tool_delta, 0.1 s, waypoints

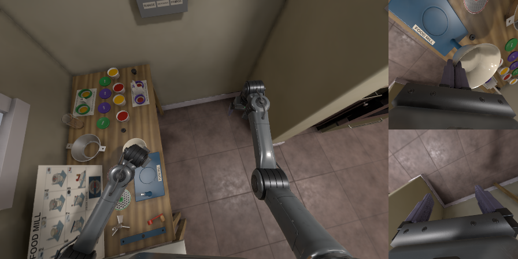R 239 743 382, 0 100 0, -100 0 4, 94. L -258 777 156, -21 96 18, -73 -27 63, 6. Base. Camera 1013, 0 93 36, 100 0 0

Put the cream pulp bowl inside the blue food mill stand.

R500500500500500500500 L526461481499504488494 B500500500
